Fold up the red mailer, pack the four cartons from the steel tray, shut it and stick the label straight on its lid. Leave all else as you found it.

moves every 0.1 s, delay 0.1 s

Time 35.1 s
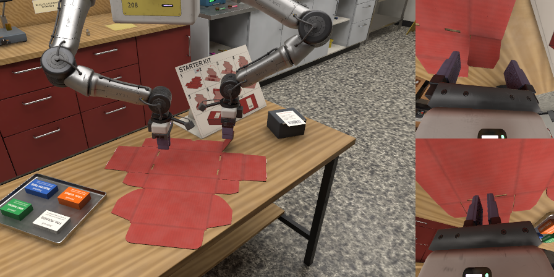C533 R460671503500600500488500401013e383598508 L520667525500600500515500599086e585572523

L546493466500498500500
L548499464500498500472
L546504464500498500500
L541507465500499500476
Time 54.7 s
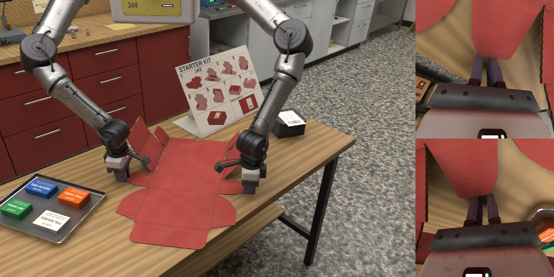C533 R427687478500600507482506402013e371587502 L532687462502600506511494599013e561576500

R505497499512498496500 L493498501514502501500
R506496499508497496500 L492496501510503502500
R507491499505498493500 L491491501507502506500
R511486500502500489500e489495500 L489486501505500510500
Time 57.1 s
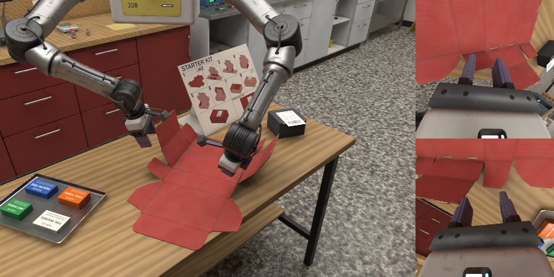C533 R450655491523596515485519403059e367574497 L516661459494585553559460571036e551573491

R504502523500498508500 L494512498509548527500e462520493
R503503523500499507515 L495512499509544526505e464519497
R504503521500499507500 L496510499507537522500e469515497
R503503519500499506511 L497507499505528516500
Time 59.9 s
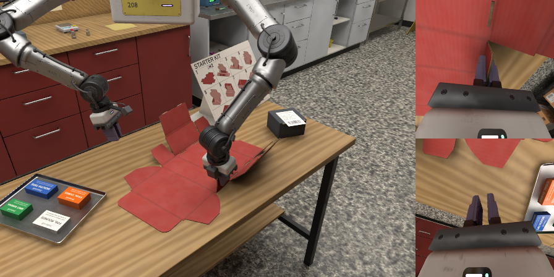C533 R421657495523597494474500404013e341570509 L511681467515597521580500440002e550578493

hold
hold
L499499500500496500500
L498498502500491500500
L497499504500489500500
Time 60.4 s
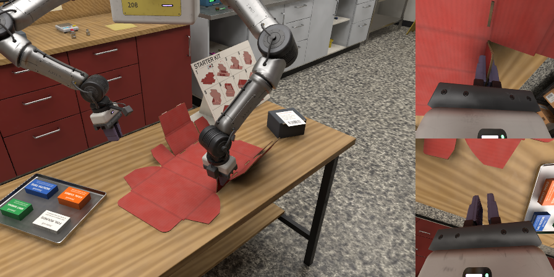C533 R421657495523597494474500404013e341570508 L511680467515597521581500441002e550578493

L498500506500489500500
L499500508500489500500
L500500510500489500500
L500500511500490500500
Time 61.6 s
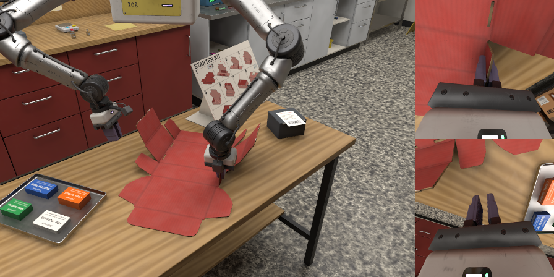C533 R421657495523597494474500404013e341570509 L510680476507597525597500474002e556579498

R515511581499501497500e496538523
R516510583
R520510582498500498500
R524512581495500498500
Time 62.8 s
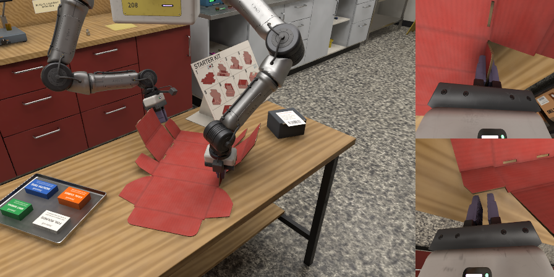C533 R455674553534588466474474407014e367618534 L510680476507597525596500474002e556579497

R541502487496496489500e523504497
R539509488498498492500e526505499
R528510493
R512503497 L500500500
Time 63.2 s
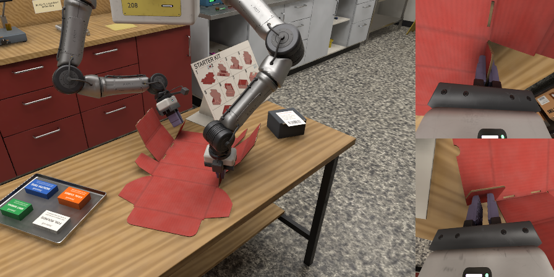C533 R472675547548579463474472408014e377620533 L510680476507597525596500473002e556579497

R490484505501500502500
R471466511502501505500
R451464517506502509500e467488495
R437472518511503512500e457484496
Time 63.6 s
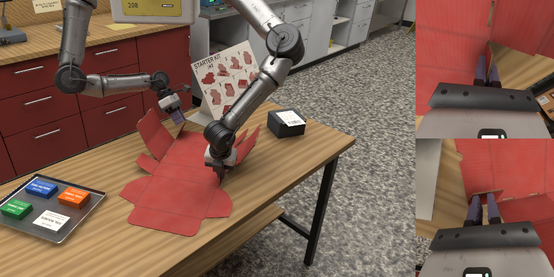C533 R470669549546581464474473407013e375619533 L510680476507597525596500473002e556579497

R430482509514503513500e449477493
R432489495516503513500e446468489
R442497467516502511500e449455479
R453501443515501508500e456445471
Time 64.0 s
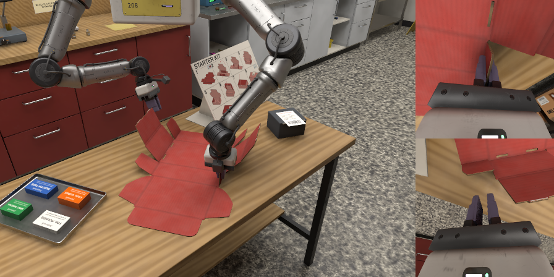C533 R444661553531593478474486405013e356610530 L510681476507597525596500474002e556579497

R462504426511501504500e465443471
R467504421507501501500e473447476
R473506420503500499500e483456481
R479507424500500498500e492467484
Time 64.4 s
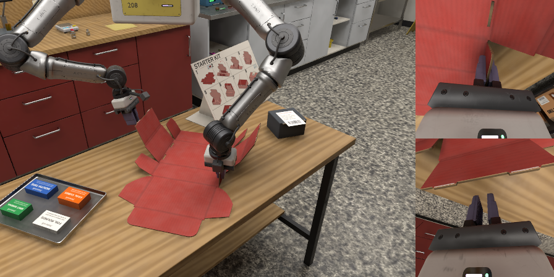C533 R427662526524597493473500404013e341588519 L510680476507597525596500474002e556579497

R488504451499500498500
R495502481
hold
hold
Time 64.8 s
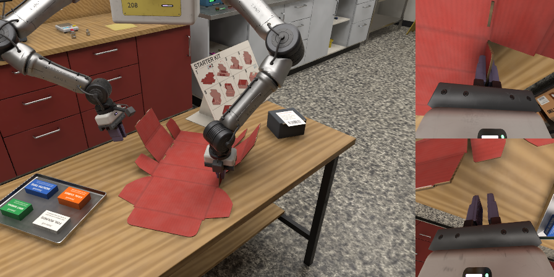C533 R421664505526596493473500404013e338579515 L510680475507597525596500474002e556579497

hold
hold
R501521488500500499500
R503541476502500499500
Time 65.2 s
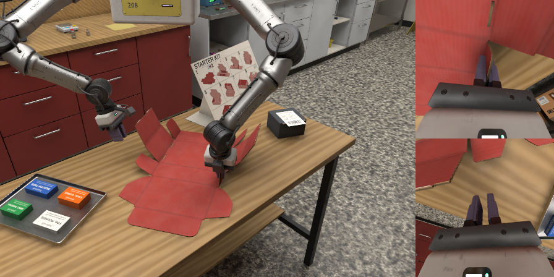C533 R421664505526596493473500404013e338579515 L510680476507597525596500474002e556579497

R512547478511500505500
R523537487519499510500
R533515491521499505500
R536495492516501494500
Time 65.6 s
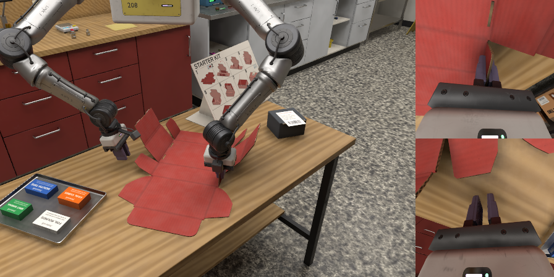C533 R426680498520598507473512404013e353585508 L510680476507597525596500474002e556579497

R534481492506504480500e499504503
R535477492496508471500e482507513
R538483492492508473500e489513513
R541491491494507479500e505517509
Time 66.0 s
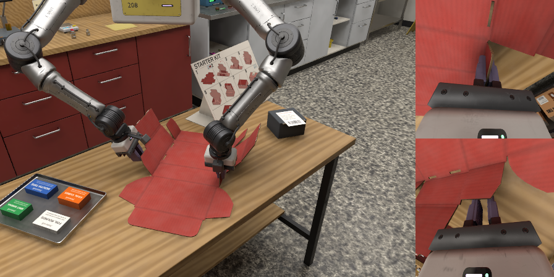C533 R440675494542589516474528408013e357587508 L510680475507597525596500474002e556579497

R543503489496504487500e522519503
R539511489498502493500e530518501
R526511494499501497500
R509502498
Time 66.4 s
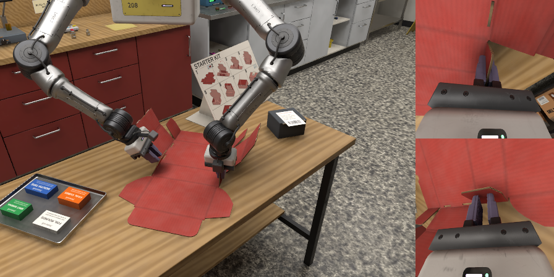C533 R457675490560579507474528407013e364594509 L510680476507597525596500474002e556579497

R485483501500500502500
R471464505501498506513
R479455516501496515500
R496456529501494523527
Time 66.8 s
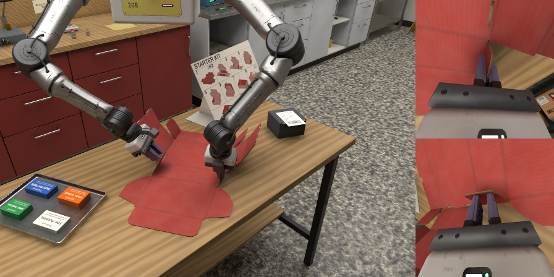C533 R454670490559581507474527407013e360590508 L510680476507597525596500474002e556579497

R509467534500494523500
R510480533500496520540
R508491532501497516500e528492487
R508496531501497513539e528496490
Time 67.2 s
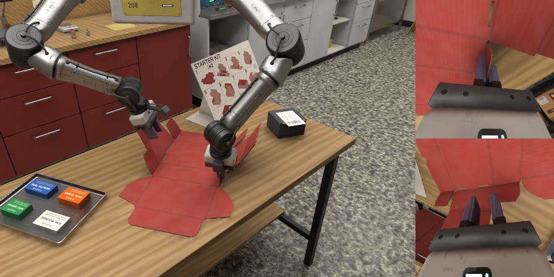C533 R455656502532594511473520406029e365579500 L511680476507597525597500474002e556579497

R508499528501497511500
R507501527502498510535
R507503525502499509500
R507504524501499508529
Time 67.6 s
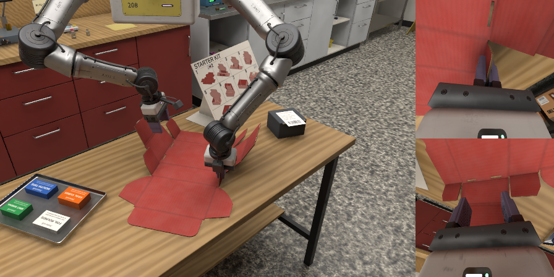C533 R458655514516598513473517405065e376579497 L510680476507597525596500474002e556579497

R506503521501498507500
R504502517501499506500
R502501509
hold
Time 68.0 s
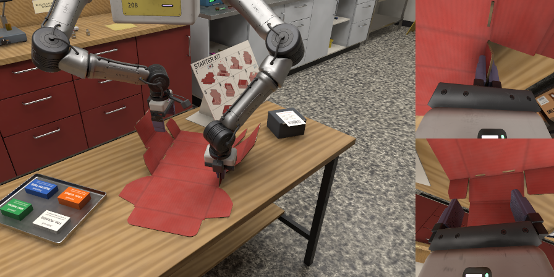C533 R460656523505599515473516405094e384581497 L510680476507597525597500474002e556579497

R500500500
hold
L500500500500500500510
L500500500500500500507
hold
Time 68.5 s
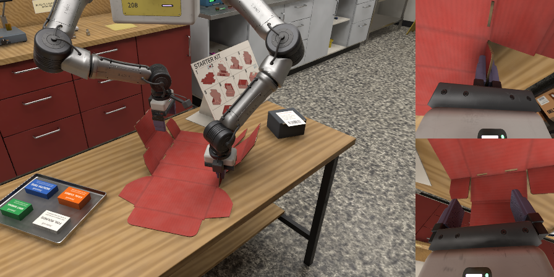C533 R461656524505599515473516405094e385582497 L510680476507597525596500474002e556579497

hold
L500500500500500500508
hold
hold
hold
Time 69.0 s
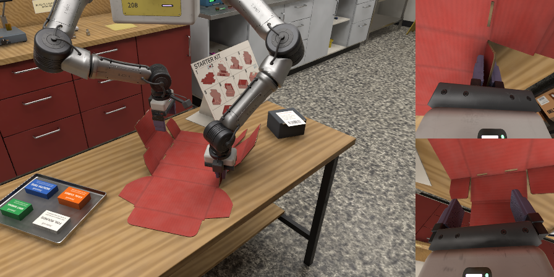C533 R461656524505599515473516405094e385582497 L510680476507597525596500474009e556579497

L501500500502500499500
L502499502513500496500
L503498503525500493500
L501497503531500492500
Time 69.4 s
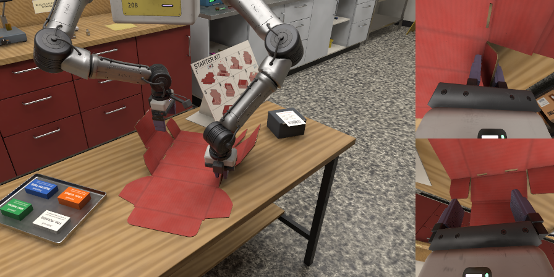C533 R461656524505599515473516405094e385582497 L511680476509594531596499474017e554579496

L501497503530500493492
L500498503519500496500
L499499502507500498483
L499499501501500499500
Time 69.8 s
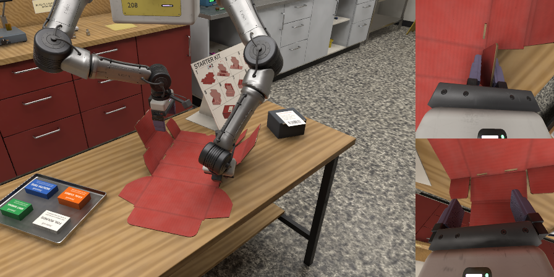C533 R460656524505599515473516405094e385582497 L511679477517575564597501474015e539587493

hold
L498500500
L500500500498500500500
L502498503488500503500e524485501
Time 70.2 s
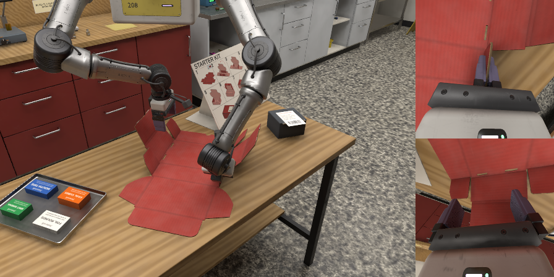C533 R461656524505599515473516405094e385582497 L511679477517574565597500474002e539587493

L503495506476500506500
L504494509469500508500
L504495511469500509500
L502497511469500509500
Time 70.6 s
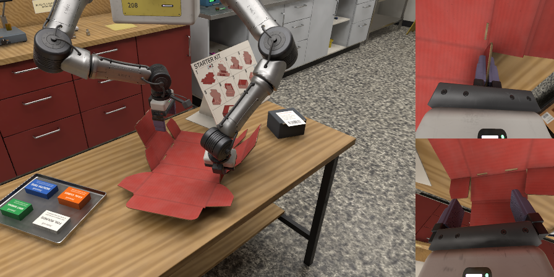C533 R461656523505599515473516405094e385582497 L512677479512590542597499474002e553579495

L502498511468500509500
L502499512468500509500
L502500513469500509500
L502502513469501509500e530516542
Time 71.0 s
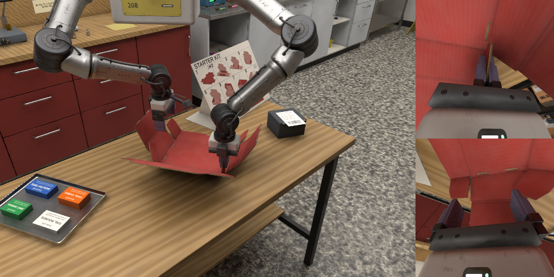C533 R461656524505599515473516405094e385582497 L513676484501600500597499474002e569574505

L502503512469501509500e527523549
L503504511470500509500e522525550
L503505511470500508500e515524545
L503506510470500508500e508524540
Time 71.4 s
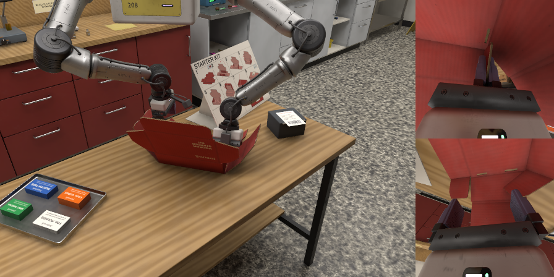C533 R461656524505599515473516405094e385581497 L514676488489591459596500474002e580582522

L503507510470500508500e503525536
L502506508475500507500
L501504505485500504500
hold
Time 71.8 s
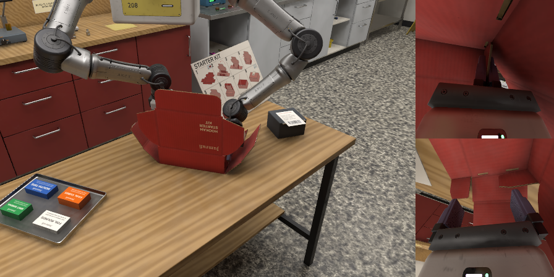C533 R461657524505599515473516405094e385582497 L515679492480567428596500474002e582591536

hold
L500500500
hold
hold
R499511500500499500500
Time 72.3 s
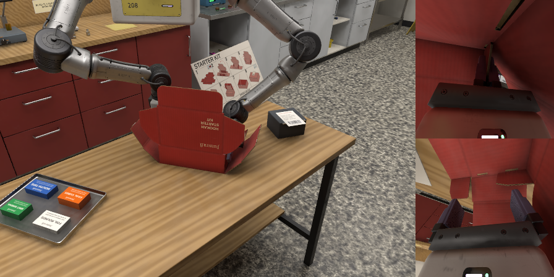C533 R461656524505599515473516405094e385582497 L515679492480563425596500474002e582592538

R499521500
R499526500500499500500
R499522499500499500500e505508504
R500515499e505504502
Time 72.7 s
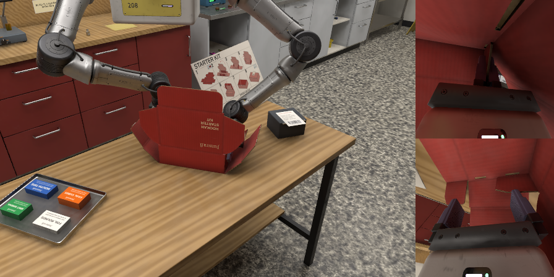C533 R460664523504599515474516405094e385585499 L515679493480564425596500474002e582592538

R501508499e503503502
hold
R500504501
hold
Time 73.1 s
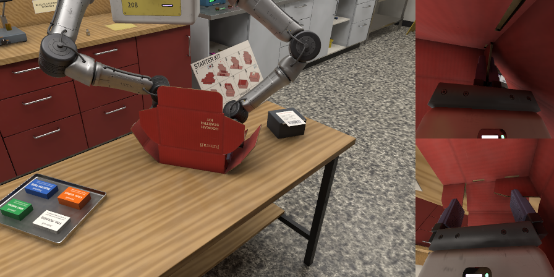C533 R460667523504599514474515405093e386586499 L515679493480563425597500474002e581592538

hold
R501504500 L500500500499500500510
R502504500 L500500500499500500516
R503505500
R504505500
